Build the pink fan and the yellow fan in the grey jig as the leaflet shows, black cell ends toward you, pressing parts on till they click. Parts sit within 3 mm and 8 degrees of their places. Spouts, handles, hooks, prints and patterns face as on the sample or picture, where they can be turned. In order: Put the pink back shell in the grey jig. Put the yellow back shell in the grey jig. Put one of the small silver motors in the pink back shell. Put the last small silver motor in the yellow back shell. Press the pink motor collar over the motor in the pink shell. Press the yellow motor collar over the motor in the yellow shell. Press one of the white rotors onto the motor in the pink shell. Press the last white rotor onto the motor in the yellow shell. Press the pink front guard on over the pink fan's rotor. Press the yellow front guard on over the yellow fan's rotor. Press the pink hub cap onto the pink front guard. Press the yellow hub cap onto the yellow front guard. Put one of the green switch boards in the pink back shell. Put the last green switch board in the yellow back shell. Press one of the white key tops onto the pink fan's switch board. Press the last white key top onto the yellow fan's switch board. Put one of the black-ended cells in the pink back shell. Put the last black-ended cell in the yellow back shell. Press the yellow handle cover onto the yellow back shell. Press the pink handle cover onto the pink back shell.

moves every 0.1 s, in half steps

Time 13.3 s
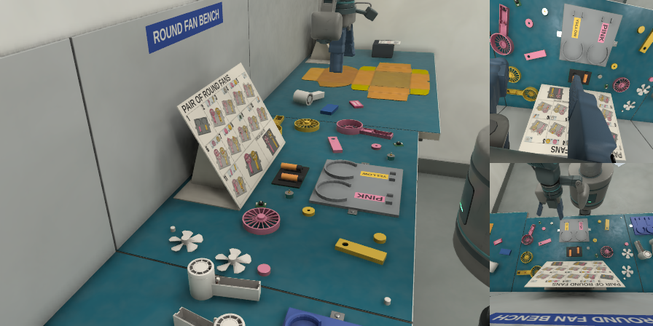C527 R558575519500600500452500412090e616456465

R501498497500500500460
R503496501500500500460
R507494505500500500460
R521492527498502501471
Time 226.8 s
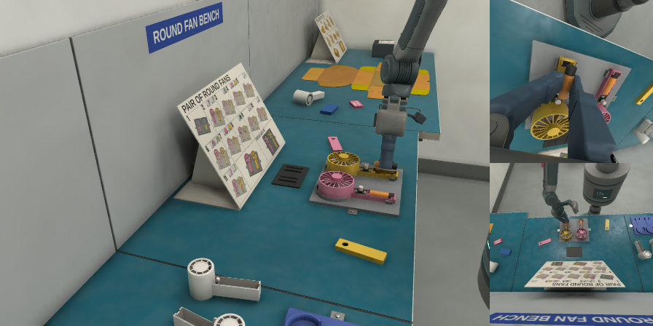C527 R592638503490595472466470411014e616492479

R504504499502502506500
R504512499
R501514497
R499512498
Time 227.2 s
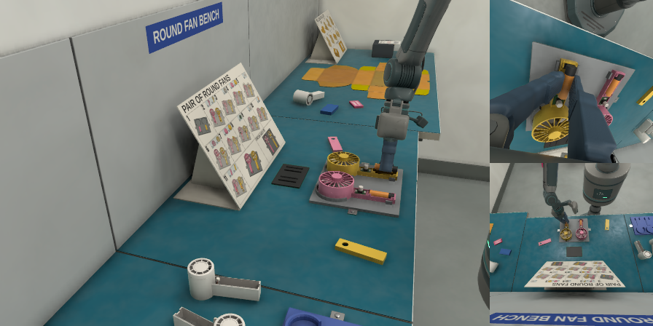C527 R593641503487595473466470411014e617494481

R499508498
R501506497
R501502497
hold
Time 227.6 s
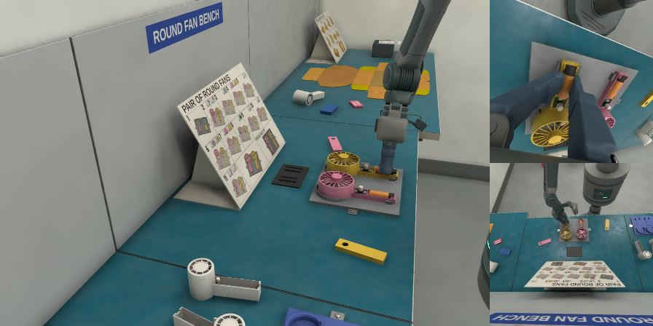C527 R592643503487595473466470411014e617495481

hold
R501498497500500500510
R501498497500500500504
hold
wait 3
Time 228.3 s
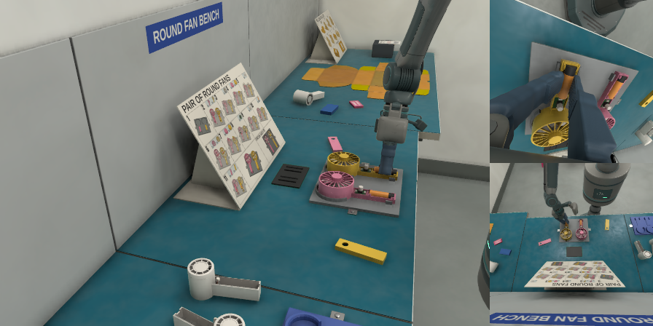C527 R592643503488595473466470411018e617495481

hold
R499492498
R499484498
R498468490
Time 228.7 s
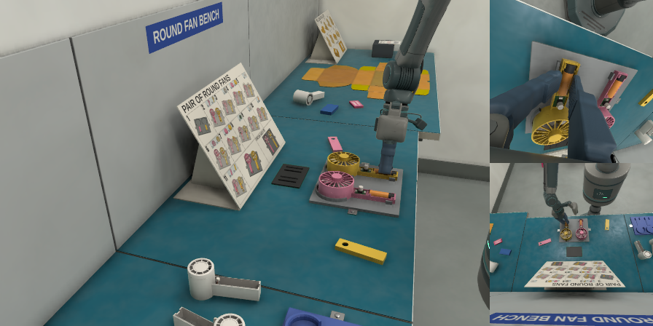C527 R592641503488595473466470411018e617494481

R494458479502502499500
R480456452504504499500
R466462428504504499519
R458470411506504498500
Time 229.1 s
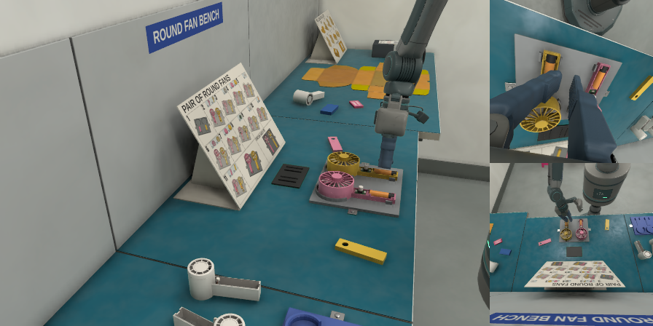C527 R589634497488596475464472411018e614485473

R458478407505506496500
R458484405503506497500
R457490405504506498500
R456492406505506498500
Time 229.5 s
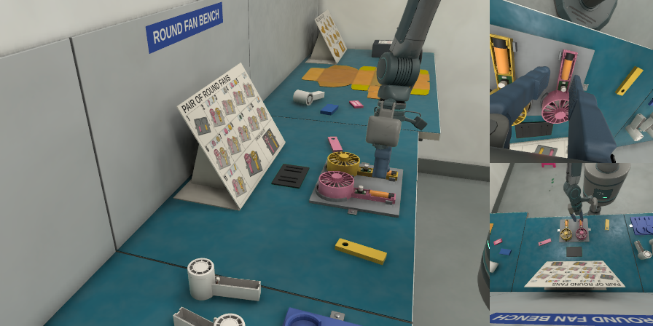C527 R579630475489597479460477412037e606478461

R456496403505506498500
R457498403504506498500
R458502405504506498500
R457504408504506498500
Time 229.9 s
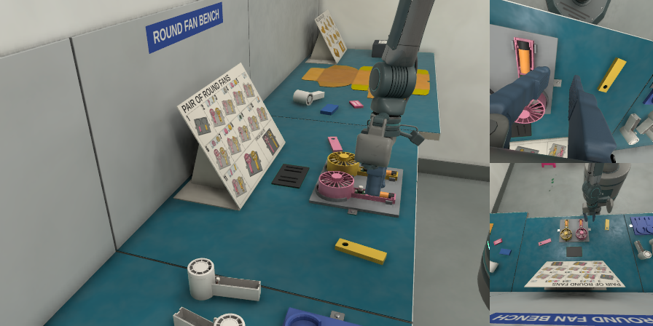C527 R570630456491598484455482413037e595475449

R456506406504506498500
R457512405504506498500
R458518409504506498500
R463526417503504498500
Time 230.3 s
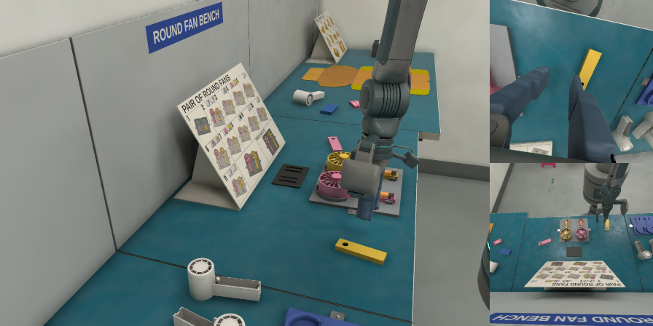C527 R561633436493599488451486414037e584476435

R469532433502504499500
R480528458500502500500
R493520483
hold
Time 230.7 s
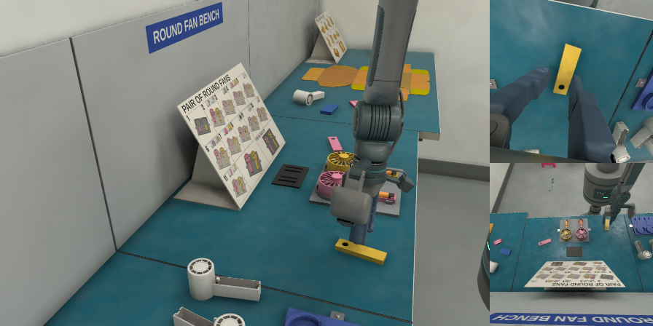C527 R557639427494599490449488415037e576481428

hold
hold
hold
R502500499
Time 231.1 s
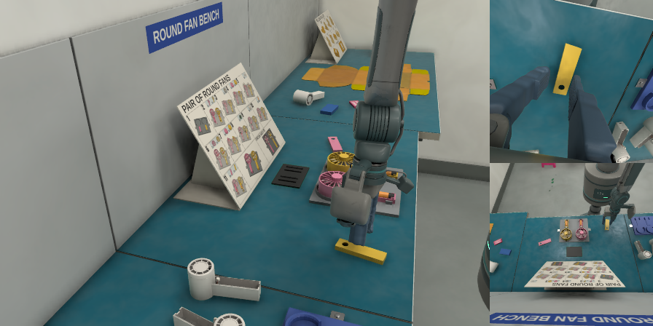C527 R557640427494599489449487415037e575481428

hold
hold
hold
R501504497
R499512494500502500500
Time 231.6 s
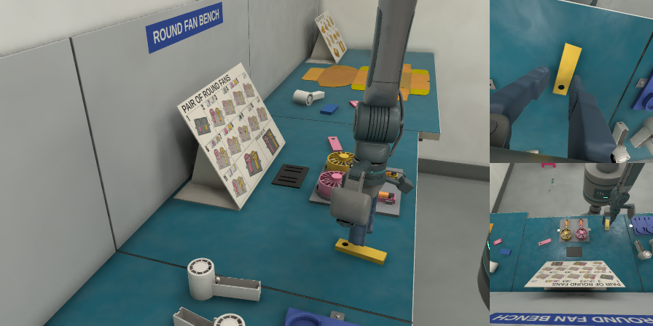C527 R556640426494599489449487415037e575482428

R498518492
R498520492
R500522496
R501522497
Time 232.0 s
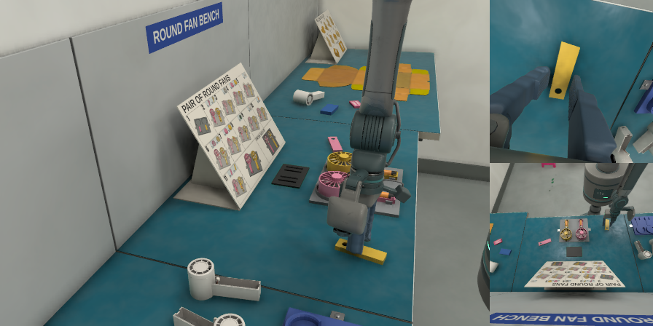C527 R555645425494599489448488415037e572486428

R502518499
R502512499
R503506501
hold
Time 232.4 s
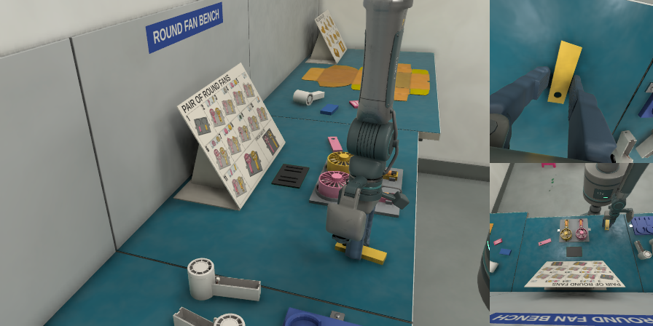C527 R555648425494599489448488415037e570489429

R504500500500502500496
hold
hold
R503500498
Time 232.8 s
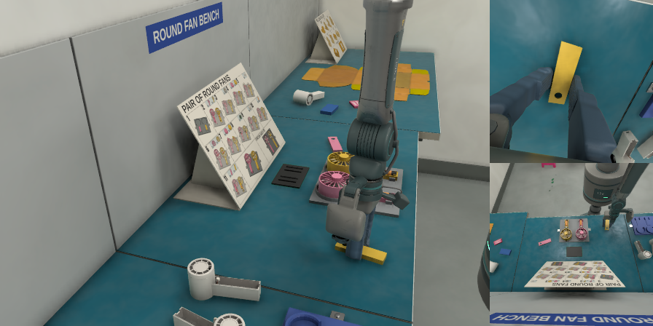C527 R555648425494599489448488416033e570489429

R503500498500500500489
hold
hold
hold
hold
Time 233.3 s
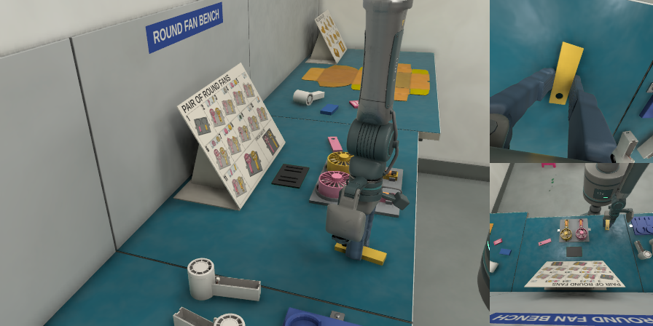C527 R555648425494599489448488416029e569489429

R502500499501500502490
hold
hold
R502500499500500500500
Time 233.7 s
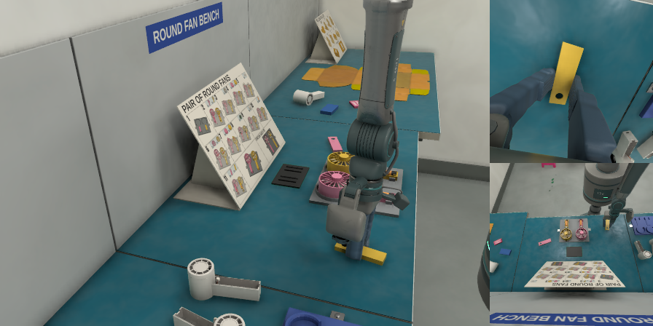C527 R555648425494599490448488416029e569489429

hold
hold
hold
R504496500
R504490500
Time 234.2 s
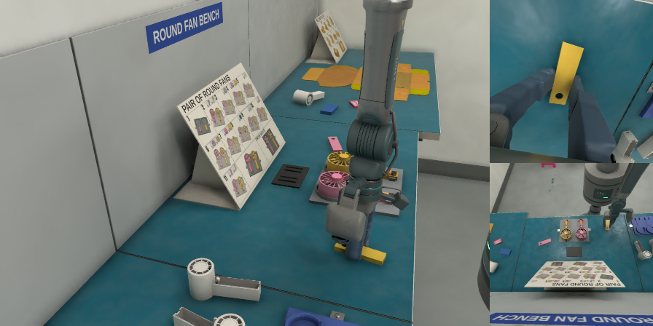C527 R555648425494599490448488416029e570489429

R507476503
R510458513500498500500
R516450535
R530452561500496500500
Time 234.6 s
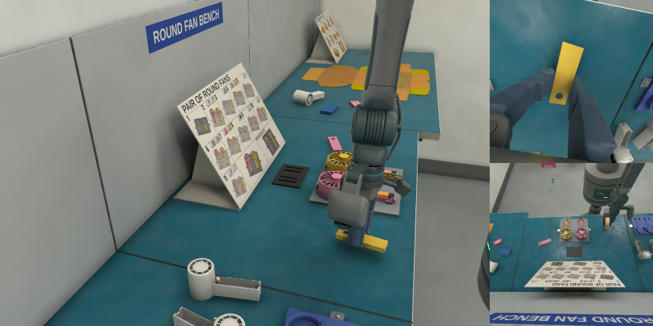C527 R556640429494599490449488415029e576482430

R540460583500494500500
R544470595500492500500
R545478599499492498500
R544484601499492498500
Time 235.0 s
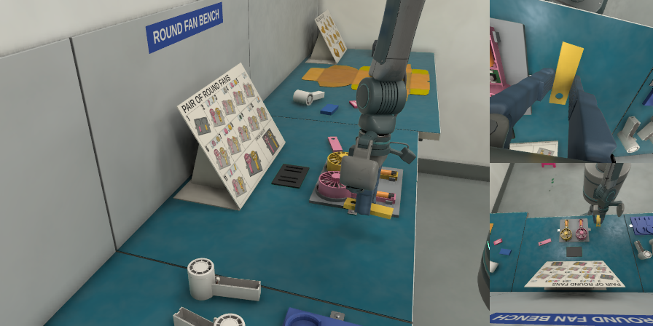C527 R564633448494599488453486413029e588476442

R546488600500492500500
R544492599502492499500
R543494599502492499500
R543498599502492499500
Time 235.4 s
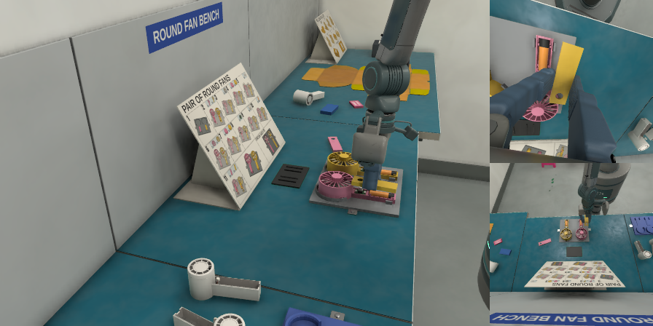C527 R573631469494599487458486410029e598477454

R542500600500492500500
R542502599500492500500
R542506597501492497500
R539510594502494499500
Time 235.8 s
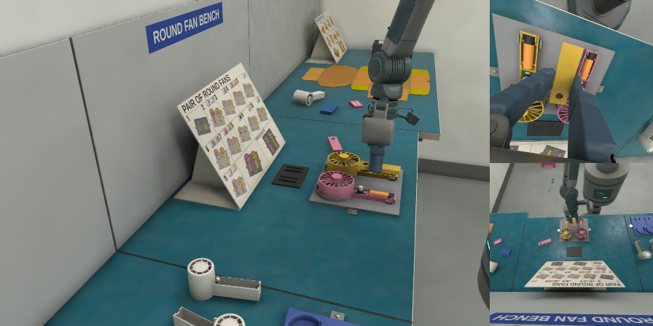C527 R582632490495599486463485408029e607481466

R532512575502496499500
R521510550
R508508522502498499500
R502502506
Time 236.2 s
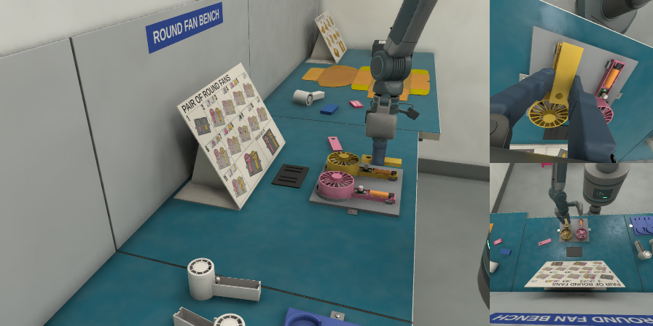C527 R586635503495599486465485408029e611486472

hold
hold
hold
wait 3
R503508501500502500500
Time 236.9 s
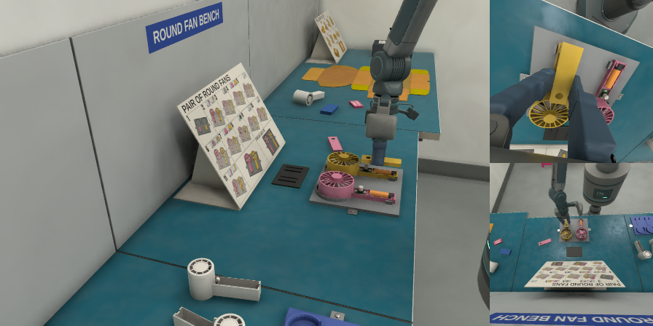C527 R586635503495599486465485407029e611486472

R501520504
R500526504
R496522501502500499500
R497514499
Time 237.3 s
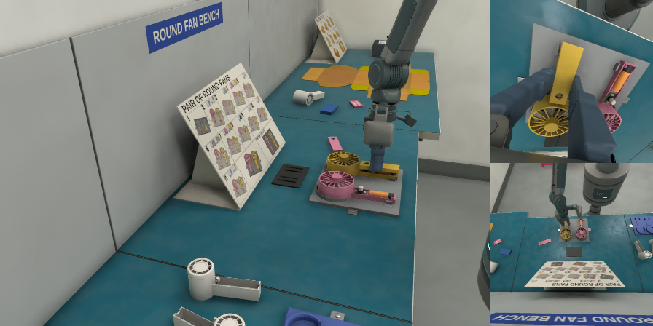C527 R586641504496599486464485408029e609490475

R499508498
R501506497
R501506497
R501508497
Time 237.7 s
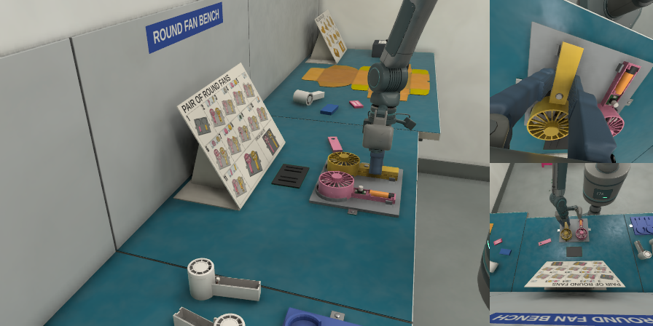C527 R586642504496599486464486408029e609492476

R501510497
R501514497
R501520497
R500524496
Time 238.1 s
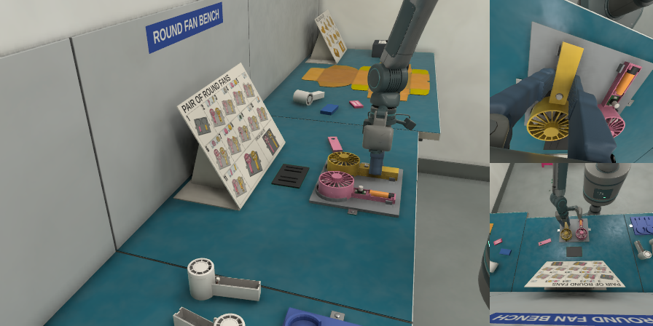C527 R586643504496599487464486408029e608492476

R500528496
R500528496
hold
hold
R500514496
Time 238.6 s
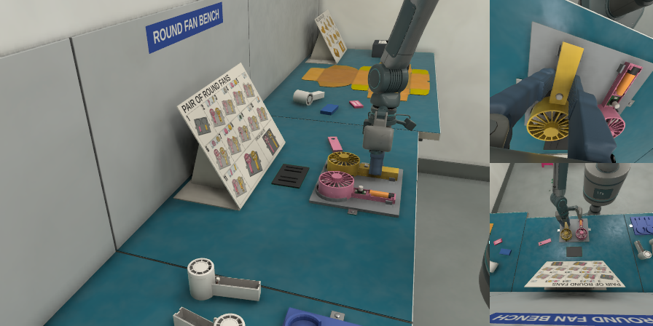C527 R586643504496599488464487407028e608492476

R500502496
R500500496
hold
R502500495
hold
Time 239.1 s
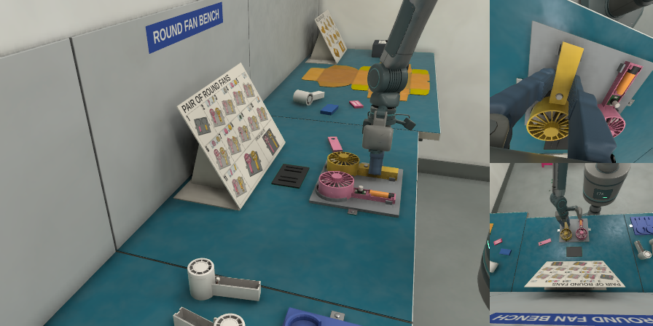C527 R586643504496599487464486408029e608492476

R502500495497500499510
R502500495497500499505
hold
hold
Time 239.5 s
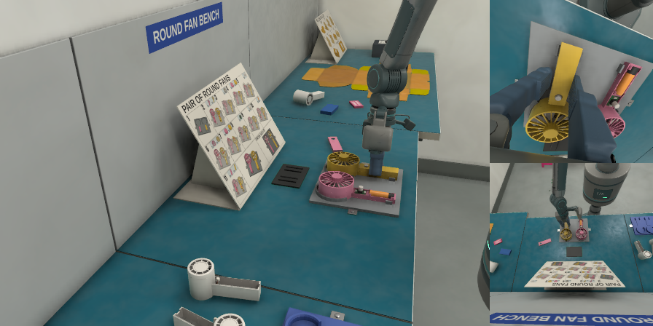C527 R586643504496599486464486408034e608492476

R501496497
R501490497
R499484498
R500470500501502502500
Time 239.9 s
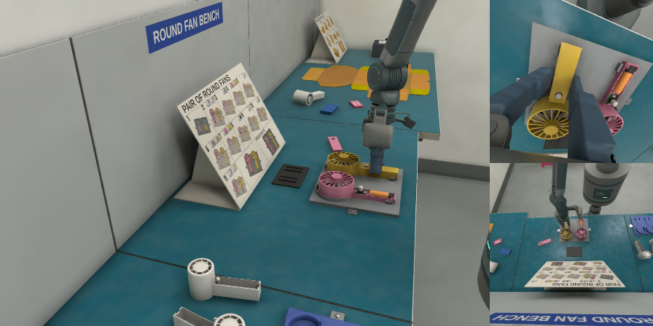C527 R586641504496599486464486408034e609491475

R500460504500506500500
R493458522500516500500
R485466538500528500504
R484476549500534500500
